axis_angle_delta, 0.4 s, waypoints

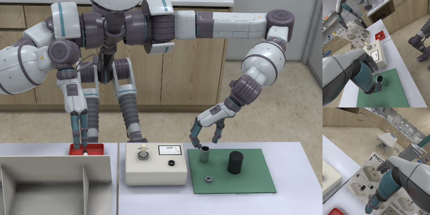R 610 -198 987, 0 0 -100, 100 0 0, 119, tips 21 -14 152, 30 130 154, 6 130 155. L 574 269 836, 1 -1 -100, -4 100 -1, 47, tips 21 -24 153, 30 -91 154, 5 -92 155. Camera 1825 -280 1935, -78 23 -58, 25 97 5

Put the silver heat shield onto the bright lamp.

right position: 0.0 0.0 0.0
left position: 0.0 0.1 -4.2; gripper: 4.7; thumb: 0.0 0.0 0.0; index: 0.0 0.1 0.0; middle: 0.0 0.0 0.0
